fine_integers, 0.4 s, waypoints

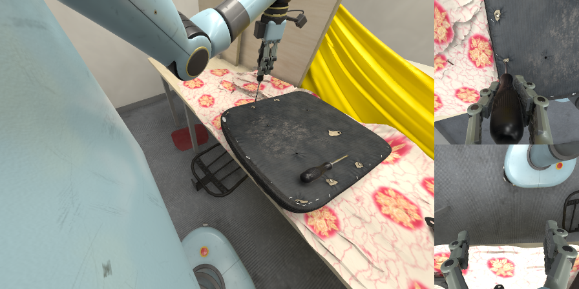R 217 -242 854, 0 0 -100, 0 100 0, 104. L 544 419 976, 3 1 -100, -38 -93 -2, 23. Camera 113 63 1216, 34 52 -78, 83 -55 0
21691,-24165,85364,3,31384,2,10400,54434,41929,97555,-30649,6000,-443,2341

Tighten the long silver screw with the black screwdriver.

21643,-24182,85305,1,31383,-3,10400,54285,42215,97071,-31205,3527,-164,1410
